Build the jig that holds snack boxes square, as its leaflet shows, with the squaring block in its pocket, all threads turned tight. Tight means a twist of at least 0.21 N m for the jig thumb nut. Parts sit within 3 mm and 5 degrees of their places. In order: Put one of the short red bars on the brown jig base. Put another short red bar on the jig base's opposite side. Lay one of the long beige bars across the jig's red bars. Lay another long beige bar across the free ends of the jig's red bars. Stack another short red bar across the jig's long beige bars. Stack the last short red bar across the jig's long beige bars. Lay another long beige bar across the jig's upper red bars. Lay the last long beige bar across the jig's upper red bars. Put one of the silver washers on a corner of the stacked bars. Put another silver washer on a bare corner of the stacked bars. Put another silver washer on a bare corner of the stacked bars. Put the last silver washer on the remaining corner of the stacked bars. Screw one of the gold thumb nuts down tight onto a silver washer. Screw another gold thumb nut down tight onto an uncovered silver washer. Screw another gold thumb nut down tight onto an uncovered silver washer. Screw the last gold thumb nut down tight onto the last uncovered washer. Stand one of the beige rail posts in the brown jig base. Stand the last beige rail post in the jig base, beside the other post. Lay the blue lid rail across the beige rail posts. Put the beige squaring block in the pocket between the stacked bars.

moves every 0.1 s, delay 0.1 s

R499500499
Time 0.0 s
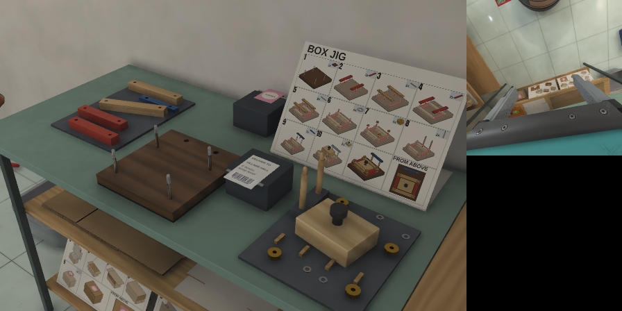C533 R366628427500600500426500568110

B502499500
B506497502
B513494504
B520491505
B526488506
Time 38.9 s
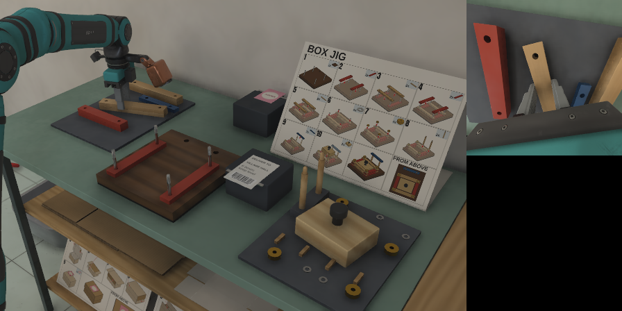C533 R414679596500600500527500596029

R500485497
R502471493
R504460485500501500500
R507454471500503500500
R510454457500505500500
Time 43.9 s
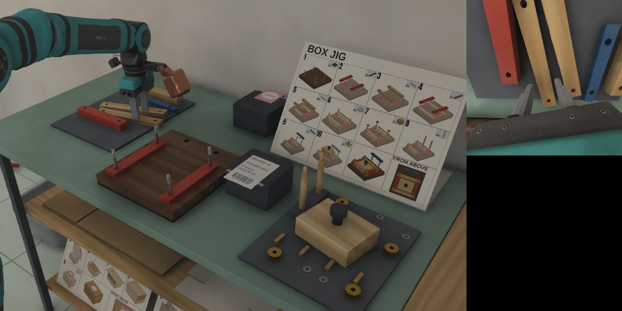C533 R430677578500600500536500593041

R500505499
R500505499
R500505499
R500506499
R500505499
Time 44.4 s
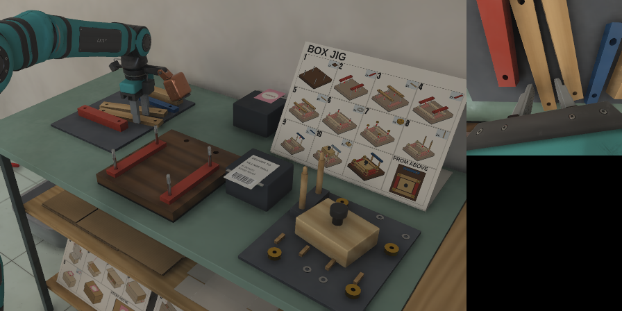C533 R430680578500600500536500593041

R500504499
hold
hold
hold
R500499499501501500460
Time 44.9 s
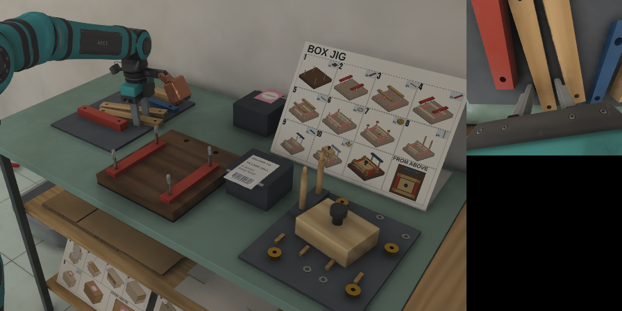C533 R430682578500600500536500593041

hold
hold
hold
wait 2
R500493499
R500485499
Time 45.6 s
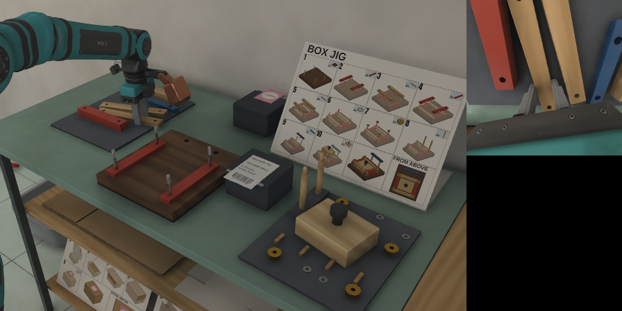C533 R430681578500600501537499593029

R500471499
R500459497
R502448489
R504442481500501500500
R507445468500502501500
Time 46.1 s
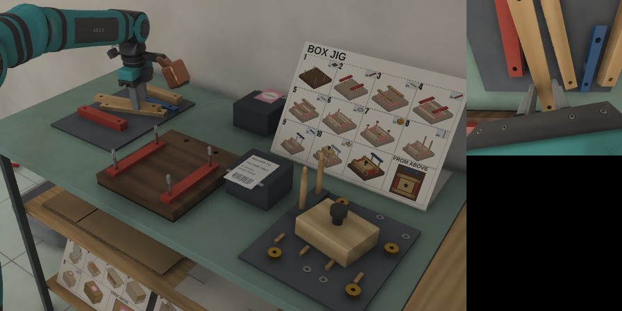C533 R431664575500600501537499593029

R509451458500504501500
R512461448499504500500
R514470442499505500500
R514478438499505500500
R515484436500505500500
